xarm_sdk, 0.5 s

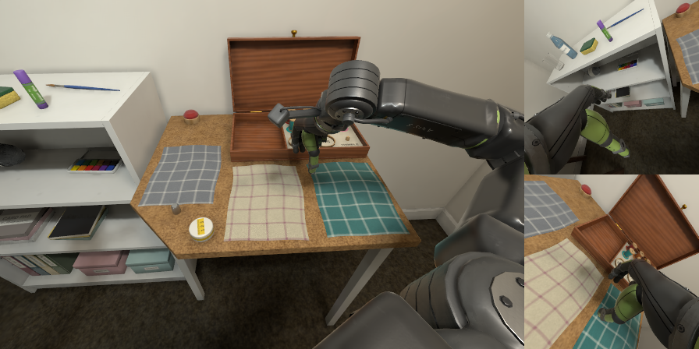R 388 -340 98, -3 -6 -100, 95 -31 -1, 62, tips 15 8 124, 23 86 126, 7 85 126, -10 40 66, -22 39 60. L 499 250 186, 0 0 -100, -100 0 0, 96, tips 15 12 123, 21 -106 124, 4 -106 125, -13 -107 122, -28 -104 102. Base. Head -31 43. Camera 91 -44 427, 62 -38 -68, -52 -85 0
right.set_servo_cartesian([387.8, -340.0, 98.5, -179.6, 3.9, 71.9])
right.set_gripper_position(551)
right.move_thumb(14.8, 8.0, 124.2)
right.move_index(23.4, 85.5, 125.5)
right.move_middle(6.7, 84.9, 125.7)
right.move_ring(-9.6, 40.3, 65.8)
right.move_little(-21.5, 39.2, 59.5)
left.set_servo_cartesian([498.7, 250.0, 185.5, 179.9, 0.0, -90.0])
left.set_gripper_position(850)
left.move_thumb(15.1, 12.0, 123.1)
left.move_index(21.1, -105.7, 124.2)
left.move_middle(4.0, -106.2, 125.3)
left.move_ring(-12.5, -106.9, 121.5)
left.move_little(-28.1, -104.4, 102.2)
base.move(0.0, 0.0, 0.0)
head.move(-31.4, 43.1)

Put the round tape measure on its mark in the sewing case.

right.set_servo_cartesian([389.6, -238.9, 91.5, -179.6, 1.9, 86.4])
right.set_gripper_position(549)
right.move_thumb(14.9, 8.0, 124.2)
right.move_index(23.4, 85.7, 125.5)
right.move_middle(6.6, 85.1, 125.7)
right.move_ring(-9.6, 41.0, 65.8)
right.move_little(-21.2, 39.2, 58.9)
left.set_servo_cartesian([498.9, 250.2, 185.4, 179.8, 0.0, -90.0])
base.move(0.1, 0.0, 0.0)
